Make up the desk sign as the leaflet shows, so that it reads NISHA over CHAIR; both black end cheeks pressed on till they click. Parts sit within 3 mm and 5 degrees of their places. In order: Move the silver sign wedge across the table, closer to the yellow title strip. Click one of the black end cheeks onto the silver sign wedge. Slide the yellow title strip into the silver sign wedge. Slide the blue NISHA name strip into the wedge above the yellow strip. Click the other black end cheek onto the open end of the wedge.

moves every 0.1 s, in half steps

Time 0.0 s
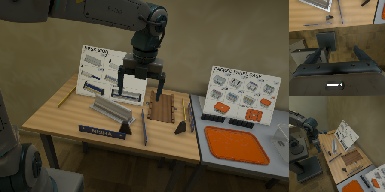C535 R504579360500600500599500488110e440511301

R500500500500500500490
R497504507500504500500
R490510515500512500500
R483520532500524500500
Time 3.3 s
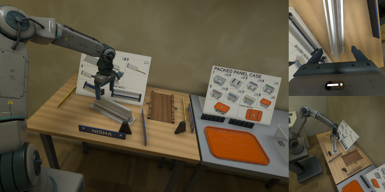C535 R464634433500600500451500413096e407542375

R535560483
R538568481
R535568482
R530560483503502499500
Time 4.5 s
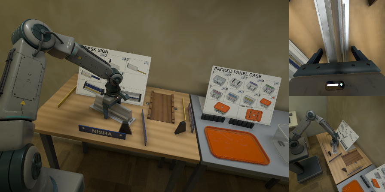C535 R475659427500600501451501413096e416551384

R500500500500500500460
R500500500500500500460
R500500500500500500460
R500500500500500500490
R500500500500500500490
R500500500500500500490
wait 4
R500496500
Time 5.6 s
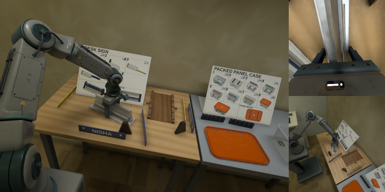C535 R475659427500600501451501413076e416551384

R498492499e491500500
R493484497500496500500
R484476492500492500500
R469468485500486500500
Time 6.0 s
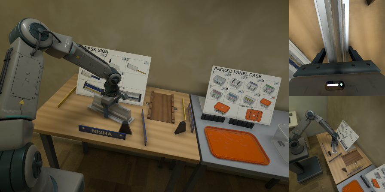C535 R472658426500600500454500411076e414550383

R459464478500484500500
R448458475500480500500
R442462472500478500500
R440470473502476501500
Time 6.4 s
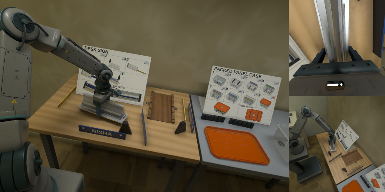C535 R461653421500600500468500405076e408543376

R438478472502476501500
R439480475502476501500
R436482476500476500500
R435488478500476500500
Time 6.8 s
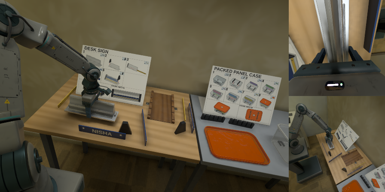C535 R449651417500600500485500401076e403536368

R433492479500476500500e471486468
R434494480499476502500e474488470
R435496482502476501500
R436500485502478501500
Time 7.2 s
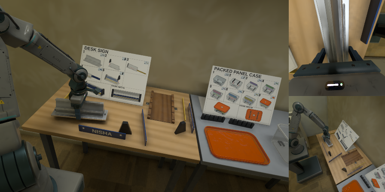C535 R435653413500600501502501400076e397534362

R434500484501478503500
R437502483499478502500
R443504486500478500500
R456506490500482500500
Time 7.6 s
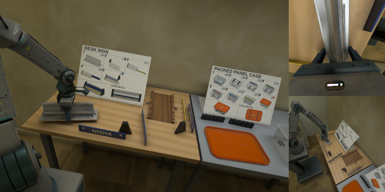C535 R423656411500600500518500402076e393533358

R468506493502488501500
R485504495
R494502495
R501500498500500500500
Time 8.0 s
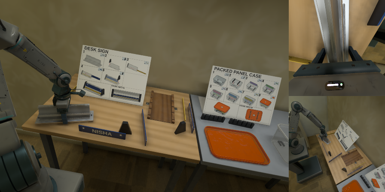C535 R419658410500600501521501402076e392533358

R502496501
hold
hold
hold
R501500498500500500520
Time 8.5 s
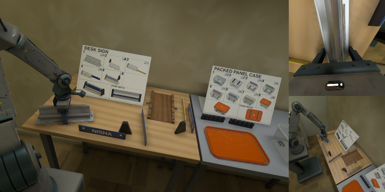C535 R419659410500600500521500402076e392534359

hold
hold
hold
hold
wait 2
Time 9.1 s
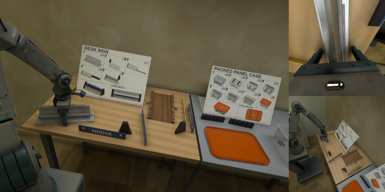C535 R419659410500600500522500402096e392534359

R500488500
R500472500
R500446500
R504426497500498500460
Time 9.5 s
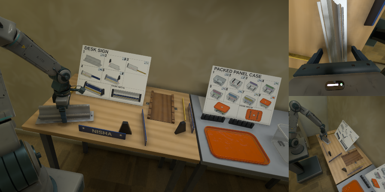C535 R419652410500600501522501402095e393531355

R514412498500500500460e513462446
R530412497501500498460e518464449
R552426494501502494484
R571442492501506489500
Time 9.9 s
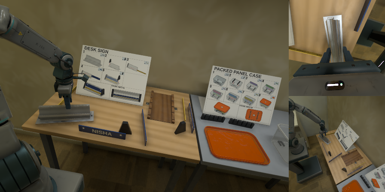C535 R427635408502600501521501402040e396524345

R587460489502510483500
R595472486502512477500
R602482482504514473500
R602490482503516470500
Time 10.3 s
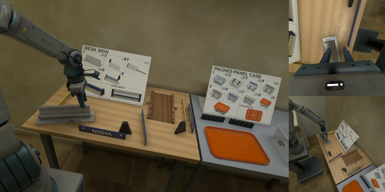C535 R447630405518598502512500401040e398522342

R601498480502516472500e475520519
R601504480503512475500e482520529
R600508477502508483500e506514534
R599510479501506489500e527508535
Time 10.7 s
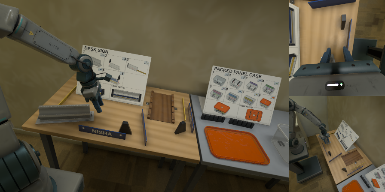C535 R467631401532595501504500400040e396525347

R596514480e545504535
R594516479e557500534
R596516480e566498534
R596516480e570502534
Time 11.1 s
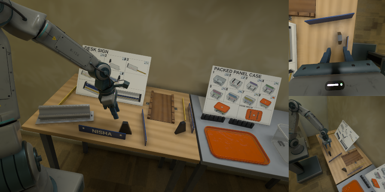C535 R487634396534594501503500400040e407526355

R590514483e566504529
R578512486e559504524
R555508491e543504516
R536504495e527502508
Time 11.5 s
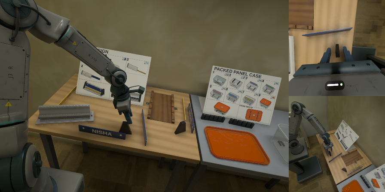C535 R501636394534594501503500400040e420526360

R517502497e512502503
Re504500502
hold
hold
R498508499
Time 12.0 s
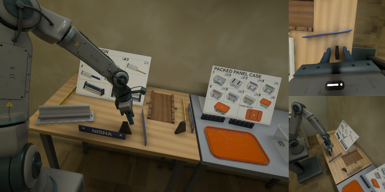C535 R502637393534594501503500400040e421527360

R498516499501500498496
R499528502
R499536502
R499542502498502499500
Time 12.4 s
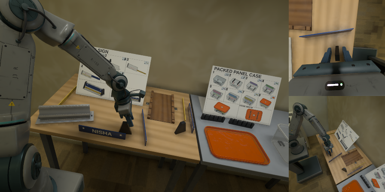C535 R502642393535594501503500400036e422528363

R500542500
R499534502
R500524500
R500514500
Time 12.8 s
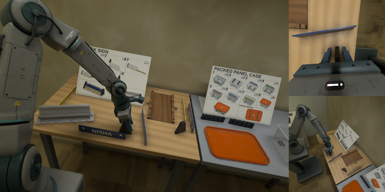C535 R502649394535594500502500400036e424532368

R500508500
hold
hold
R498500499502500501464
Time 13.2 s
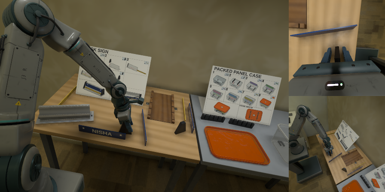C535 R502650394535594500502500400036e425532368

hold
R500500500500500500500
hold
hold
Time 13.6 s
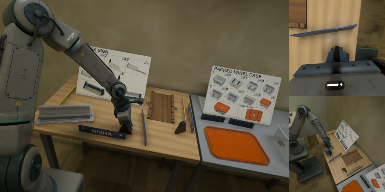C535 R502650394535594501502500400015e425532368

hold
R500492500
R498484499
R485472499500506500500
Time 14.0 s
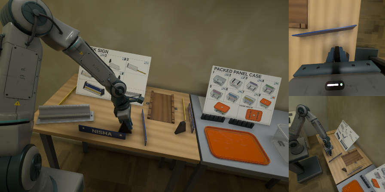C535 R501648393535594501502500400015e424531367

R470464499500512500500
R442456501500518500500
R420454500500526500500
R403456498498530499500
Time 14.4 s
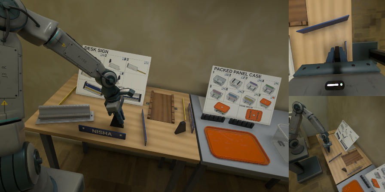C535 R489639394534594496487501401015e411530362

R396460499498532499500
R394462498498534499500
R393462496500534500500
R394466494500534500500
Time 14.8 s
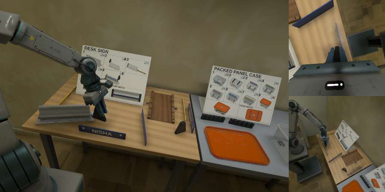C535 R470632393533594489467501406015e390532354

R395468492499532502500
R394470494497532501500
R393470493497534501500e428528456
R390472494500534500500
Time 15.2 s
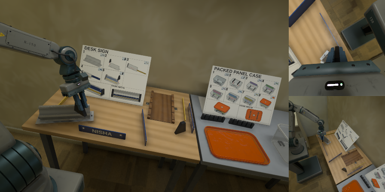C535 R445625392529594481444500417015e375536344

R390474494500534500500
R388476493500534500500
R388480493499534502500
R390484494499534502500
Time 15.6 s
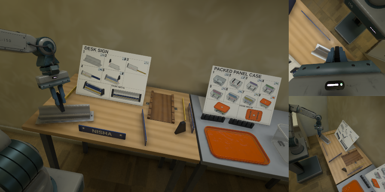C535 R422620391524594475426501433015e364541334

R392490495499534502500
R389498496499532502500
R387508499500532500500
R394524504500534500500
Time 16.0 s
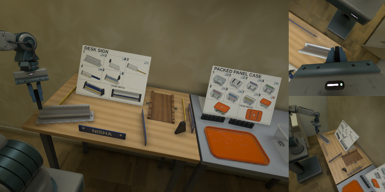C535 R399620390518594471413501452015e356547328

R406542510499534502500
R431564518499534502500
R457580524499532502500e475558539
R481580526499526502500e481554544
